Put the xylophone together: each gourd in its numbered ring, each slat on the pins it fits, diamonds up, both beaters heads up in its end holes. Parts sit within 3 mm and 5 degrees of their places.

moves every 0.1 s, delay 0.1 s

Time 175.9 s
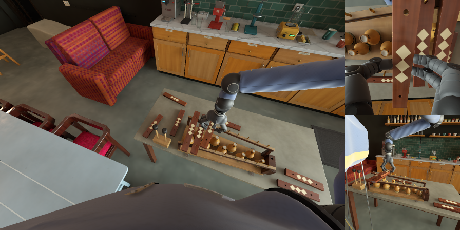C555 R566684350499600500409499541037t500470658i515529659m485529659e663556332

R496505488500494500500
R497510492
R498507496499500499500
hold
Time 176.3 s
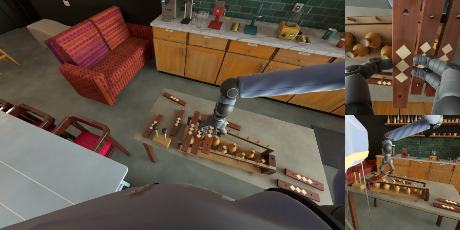C555 R565687346500600500407500536037t500470658i515529659m485529659e663559333

R499498499500500500500
hold
hold
hold
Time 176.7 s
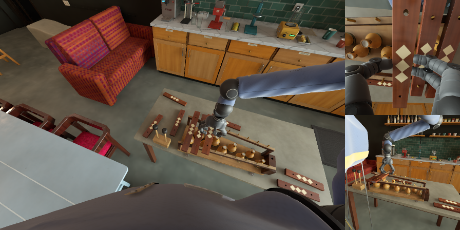C555 R565687346500600500407500536037t500470658i515529659m485529659e663559332

R499501500
R499503500
R499504499
R499504498
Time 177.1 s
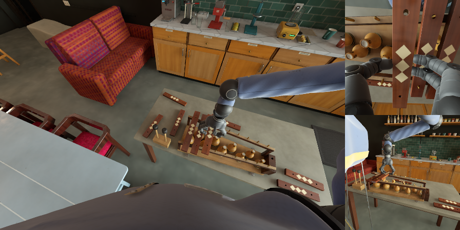C555 R565689346500600500407500536037t500470658i515529659m485529659e663560332

R499504498
R499504499
R499504499
R499505499
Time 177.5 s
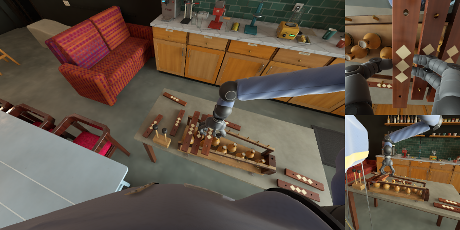C555 R565691346500600500407500536037t500470658i515529659m485529659e663561332

R499505499
R499504499
R499503499e502501498
R499503499e502501498
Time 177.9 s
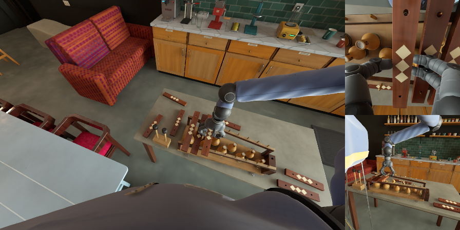C555 R565694346500600500407500536037t500470658i515529659m485529659e662563332

R498502500e503501498
hold
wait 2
R499497499t500505498i500496499m500496499
R499496499t500499500i500499500m500499500
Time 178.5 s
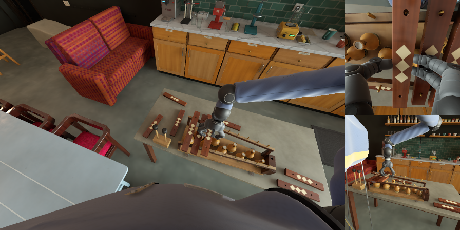C555 R565695346499600500407500536037t500470658i515529659m485529659e662564333

R499495499t500498500i500501500m500501500
R499495499t500498500i500503500m500503500
R499496499t500497500i500504499m500504499
Rt500496501i500505501m500505501
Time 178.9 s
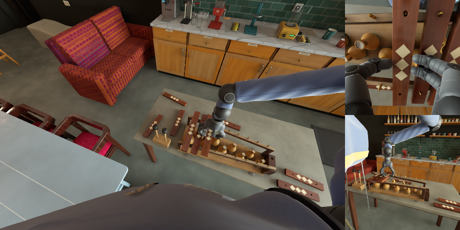C555 R565694346500600500407500536041t500467659i515530660m485530660e662563333

hold
Rt500498501m500502502
R499497499i500501501m500501501
R500491500
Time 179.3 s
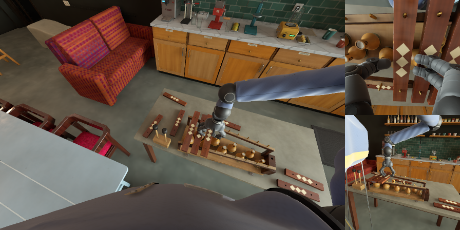C555 R565694346500600500407500536049t500463660i515535661m485535661e662563333

R502484502500499500500
R505483506500497500500
R509486509500493500500
R511491512500487500500
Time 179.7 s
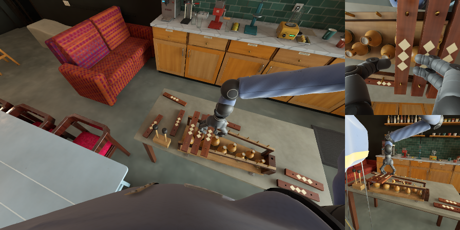C555 R567689348499600500406499533050t500463660i515535661m485535661e664560331

R513495515500483500500e508492491
R516497518500481499500e510492491
R519497520500481499500e510492490
R520496521501481500500e510491488
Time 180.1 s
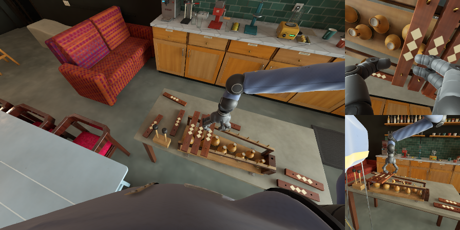C555 R573687355499600500400499509050t500463660i515535661m485535661e667556328

R520497520500481500500e508493490
R520496521501480499500
R519497521501480499500
R519496522501481500500
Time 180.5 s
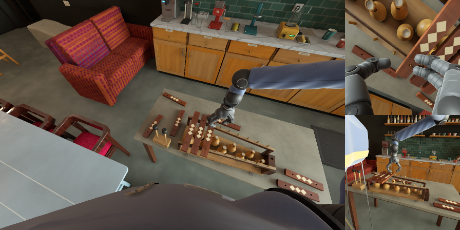C555 R583686365500600500403500477050t500463660i515535661m485535661e671553324

R520497521500481500500
R519498520500481499500
R518499519501481499500
R516500517501481499500e502496498
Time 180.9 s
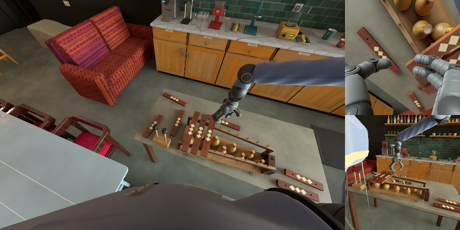C555 R591686374499600500413499451050t500463660i515535661m485535661e672551322

R516500516501480500500e500495499
R514501515500480500500
R513503514500481500500
R512505513501481499500
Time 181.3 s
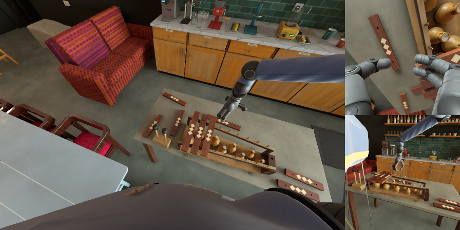C555 R598687381499600499430499429050t500463660i515535661m485535661e672549322

R511506512501480499500
R510506511501480499500
R510509511501482500500
R514522515501489500500e496508506
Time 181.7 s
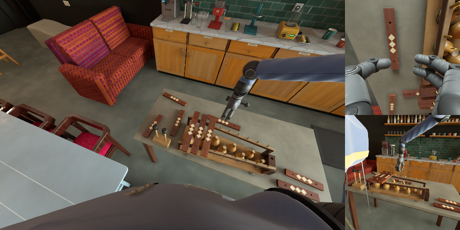C555 R602691386500600500452500412050t500463660i515535661m485535661e671550323

R519536519
R517546518
R512550513
R505550505e488530511
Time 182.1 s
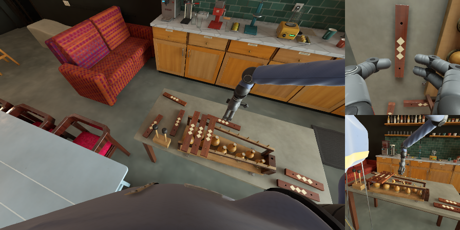C555 R609709394500600499456499410050t500463660i515535661m485535661e667558327

R501545501e488527510
R499533499
R499521499501500500500
R498509499
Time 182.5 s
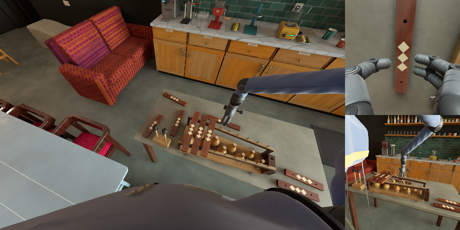C555 R610724394500600499456499410050t500463660i515535661m485535661e663567330

R499502499
hold
hold
R498503499
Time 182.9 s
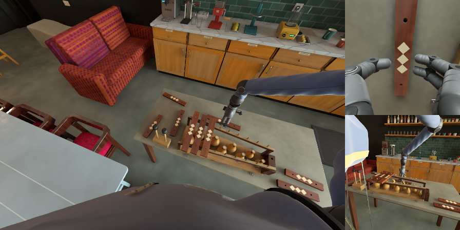C555 R610725394500600500456500410050t500463660i515535661m485535661e663568330

R498509498501500499500
R498514498
R499515499
R499512500
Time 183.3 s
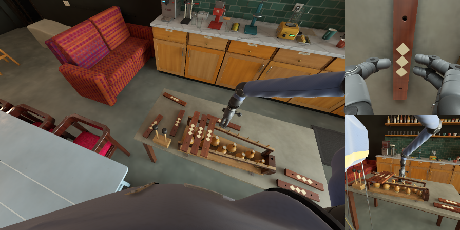C555 R610731394500600500456500410050t500463660i515535661m485535661e662571331

R499507499500500500500
R499503498
hold
R499499499
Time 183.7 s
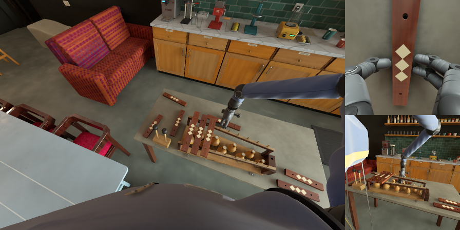C555 R609733394500600500456500410049t500463660i515535661m485535661e661573331

hold
Rt500504499i500496499m500496499
Rt500505499i500495499m500495499
R499500500
Rt500505500i500494500m500494500
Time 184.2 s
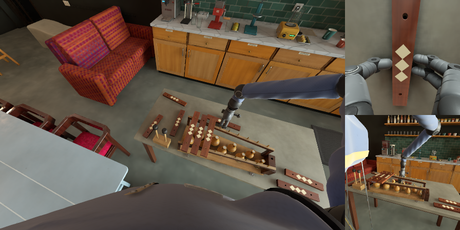C555 R610734394500600500456500410041t500467659i515531660m485531660e661573332

R499499499t500501500i500495500m500495500
Ri500499500m500499500
Rt500505497i500498498m500497498
Rt500510495i500495497m500495497
Rt500513495i500492497m500492497
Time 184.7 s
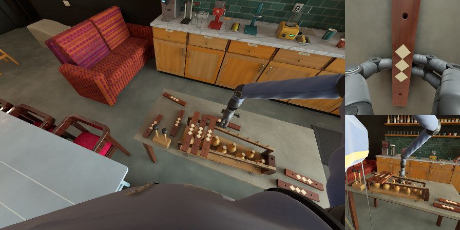C555 R610734394500600500456500410039t500468659i515529660m485529660e661573332

Rt500511496m500492497
Rt500511496i500491497m500491497
hold
R499497499
R499490499
R499480499e503488500
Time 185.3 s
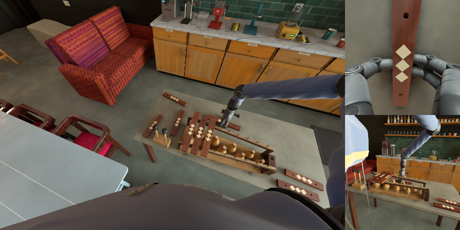C555 R610734394500600500456500410037t500470658i515529659m485529660e661573331

R499466500
R498455499
R498446496
R496444492e512470490
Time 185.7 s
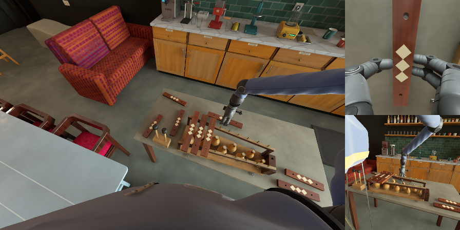C555 R609721394500600501456501410037t500470658i515529659m485529660e665565329

R492444487
R488448483499501500500
R487458480499505500500
R488470481499510500500
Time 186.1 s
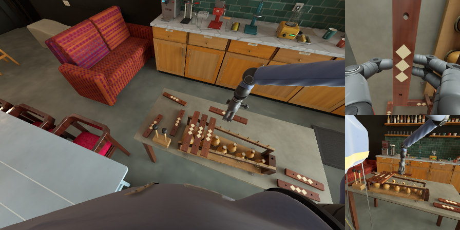C555 R606697388500600501455501411037t500470658i515529659m485529660e672551322

R489479483499515500500
R490484485499518500500
R490487484499520500500
R490488483499520500500
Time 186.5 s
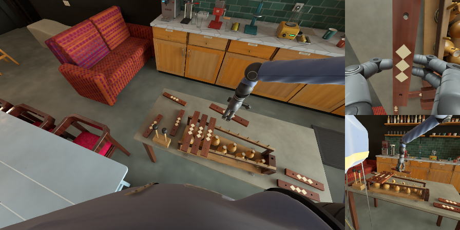C555 R603690382500600501439501421037t500470658i515529659m485529660e674550320

R490488483499519500500
R489489482499519500500
R487489480500519500500
R487490479500519500500
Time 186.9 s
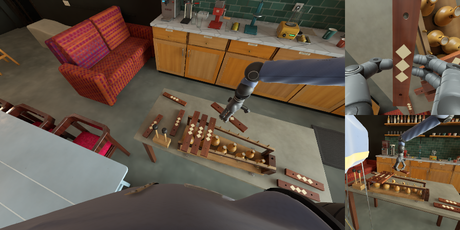C555 R599685376501600500419501441037t500470658i515529659m485529660e675550317

R486491477499519500500
R485492476499519500500
R485492476500519500500
R485493476500519500500
